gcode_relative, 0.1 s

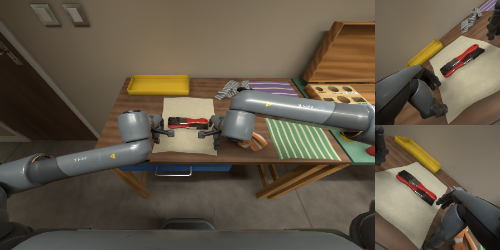R 451 -108 933, 1 1 -100, 100 0 1, 90, tips 17 -6 124, 28 100 125, 6 100 125, -17 100 121. L 454 117 935, 0 0 -100, -100 0 0, 46, tips 17 -15 124, 26 -78 125, 6 -78 125, -15 -78 121. Base. Head 0 52. Camera 126 0 1416, 62 0 -79, 0 -100 0

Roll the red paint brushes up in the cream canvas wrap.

T1 G91 G1 X-0.8 Y2.1 Z-3.1 A0.0 B0.0 C0.0 S76.1
T1 M100 (thumb) 0.0 6.0 0.0
T1 M100 (index) -1.0 -6.0 0.0
T1 M100 (middle) 0.0 -5.0 0.0
T1 M100 (ring) 1.0 -6.0 0.0
T2 G91 G1 X0.3 Y0.0 Z-3.1
